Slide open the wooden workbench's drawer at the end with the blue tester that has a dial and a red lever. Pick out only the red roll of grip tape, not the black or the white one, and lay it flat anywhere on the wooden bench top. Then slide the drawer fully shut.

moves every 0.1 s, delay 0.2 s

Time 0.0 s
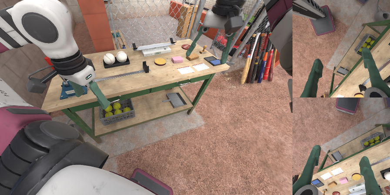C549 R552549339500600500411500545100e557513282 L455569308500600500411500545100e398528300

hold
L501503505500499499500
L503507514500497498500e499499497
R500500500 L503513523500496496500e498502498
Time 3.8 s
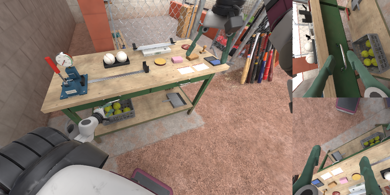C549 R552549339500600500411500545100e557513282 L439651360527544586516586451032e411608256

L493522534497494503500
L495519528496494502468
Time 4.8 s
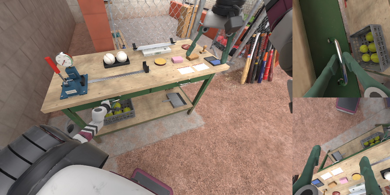C549 R552549339500600500411500545100e557513282 L436664382513551585518583447011e424613280

L502501491500501500500
L504500484500502499500
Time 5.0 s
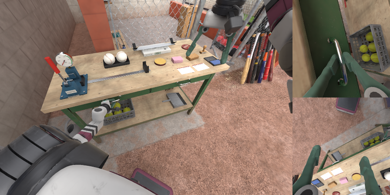C549 R552549339500600500411500545100e557513282 L436664382513551585518583447010e424613280

L508499474500504498500
L512499464499505497500
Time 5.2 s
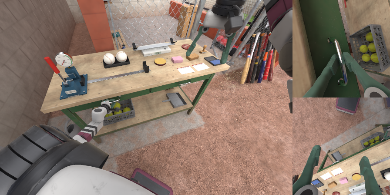C549 R552549339500600500411500545100e557513281 L437664380514551585518583447010e424613278

L515499455499506496500
L517500451499506496500
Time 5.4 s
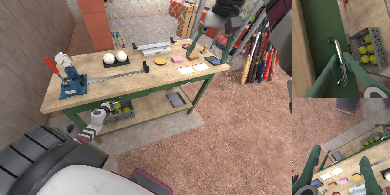C549 R552549339500600499411500545100e558513280 L439664374517551585518583447010e422613273

L518500450499507496500
L518500449498507495500
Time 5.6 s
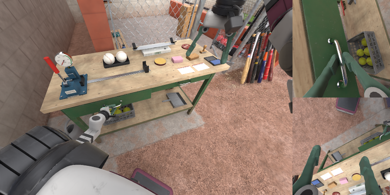C549 R552549339500600500411500545100e557513281 L441664365522551583518582445010e420613266

L518500449497506495500
L518500448496505495500
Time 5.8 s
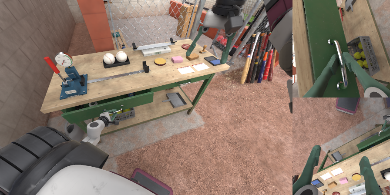C549 R552549339500600500411500545100e557513282 L444664357526551582518581444010e419613257

L518500448496505495500
L518500448496505495500
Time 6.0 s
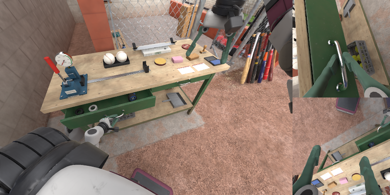C549 R552549339500600500411500545100e557513281 L448664346531551580519579442010e419612248

L518500448495505494500
L518500448495504494500
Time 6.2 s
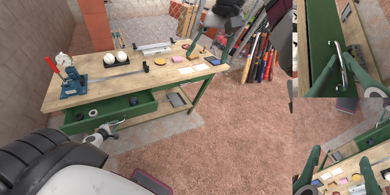C549 R552549339500600500411500545100e557513282 L452664335536552578520577439010e420611239

L518500449494504495500
L517500449494504495500
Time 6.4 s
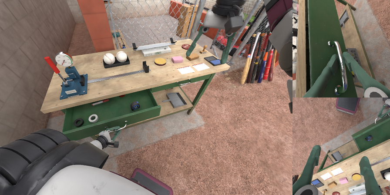C549 R552549339500600500411500545100e557513282 L456664321542553574521573435010e423608230

L517500450493503495500
L516500454493502496500
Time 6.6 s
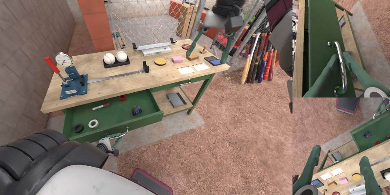C549 R552549339500600500411500545100e557513282 L460664310545555570522569431010e426606222

L513500461494502496500
L511500468495502497500
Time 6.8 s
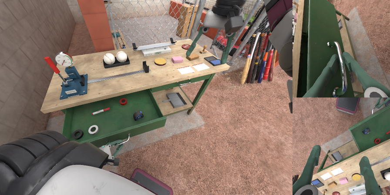C549 R552549339500600500411500545100e557513282 L464664299548557567524565428010e430602214

L508500477496502498500
L505500484497501498500
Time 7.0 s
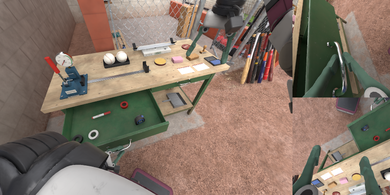C549 R552549339500600500411500545100e557513282 L466664292550558564525561425010e434599209

L503500492
hold
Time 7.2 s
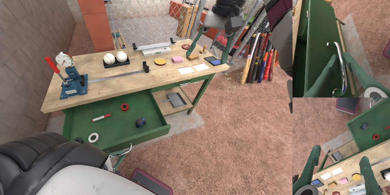C549 R552549339500600500411500545100e557513282 L468664287552559562525559423010e437597206

hold
L500500499500501500522
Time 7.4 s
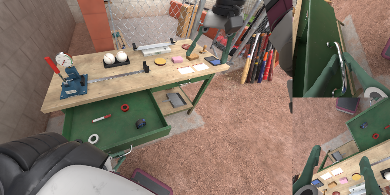C549 R552549339500600500411500545100e558513282 L468664286552559562526558423010e438596205

hold
hold
L500500500
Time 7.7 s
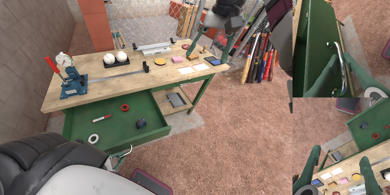C549 R552549339500600500411500545100e557513282 L468664286552559562525558423010e437596205

hold
hold
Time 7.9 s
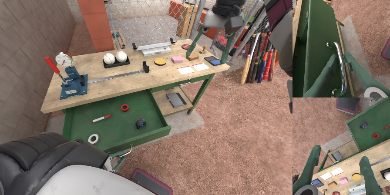C549 R552549339500600500411500545100e557513282 L468664286553559561525558423019e437596205

L499499500
L499496497498500499500
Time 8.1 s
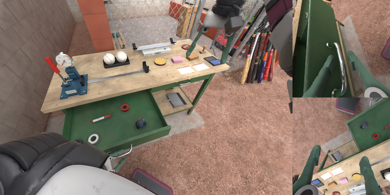C549 R552549339500600500411500545100e557513282 L468664286553559561525558423032e437596205

L499491494497501497500
L499484490496502495500
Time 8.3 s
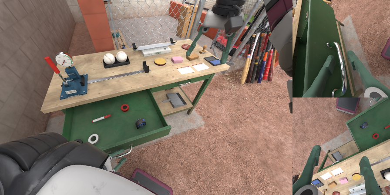C549 R552549339500600500411500545100e557513282 L468664286553559561525558423032e437596205

L499477488494502494500
L497468497494502493500
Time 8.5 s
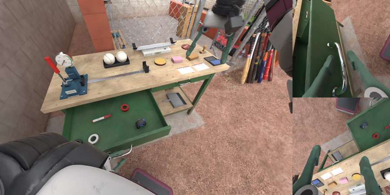C549 R552549339500600500411500545100e557513282 L468663285554559560525556422032e435594204

L494462510494501492500
L493465523494499492500
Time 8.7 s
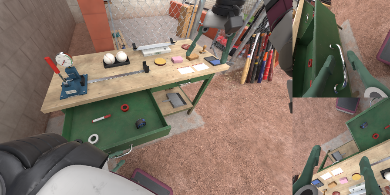C549 R552549339500600500411500545100e557513282 L467659283557559557526552419032e431591203

L492471533494498492500
L492478539493497493500
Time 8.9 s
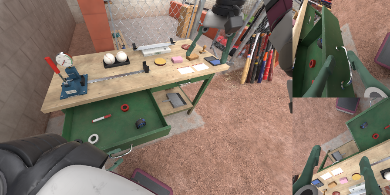C549 R552549339500600500411500545100e557513283 L466649284562559553529545416032e422587205

L492485543493496494518
L492493546493495496500
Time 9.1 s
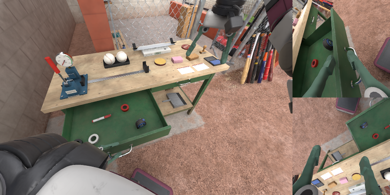C549 R552549339500600500411500545100e557513282 L464642291564558550532539414032e410586213

L491501548493494498540
L490508548493494499540
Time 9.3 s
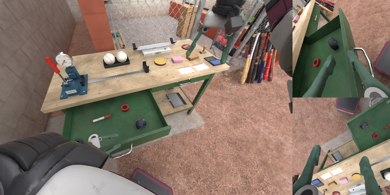C549 R552549339500600500411500545100e557513282 L463639297566558549535534413032e400585225

L489514548492493501540
L489517547491492502540
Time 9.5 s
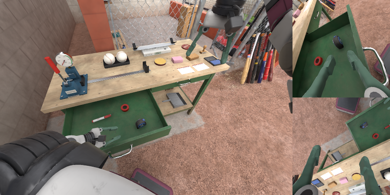C549 R552549339500600500411500545100e557513282 L461639310565559547539526412032e394585238

L489517547491492502540
L489515547491491502540
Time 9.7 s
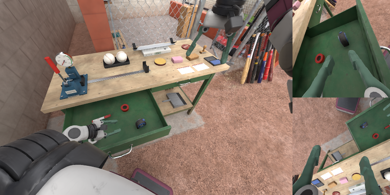C549 R552549339500600500411500545100e557513282 L459642321563563546543521412042e393587249

L489513546490490503532
L489513545490489503500
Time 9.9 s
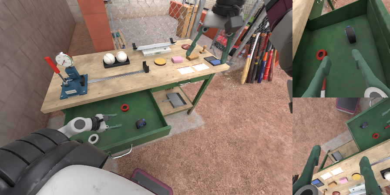C549 R552549339500600500411500545100e557513282 L457646331560567545548515414060e394590259

L490512543490489503500
L492510537492490503500
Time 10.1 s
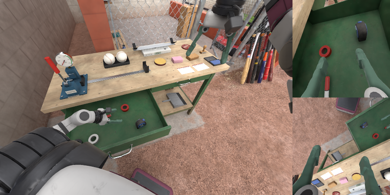C549 R552549339500600500411500545100e557513282 L454649342555571544554509416078e396593268

L495509531494491503500
L497508522495493502500
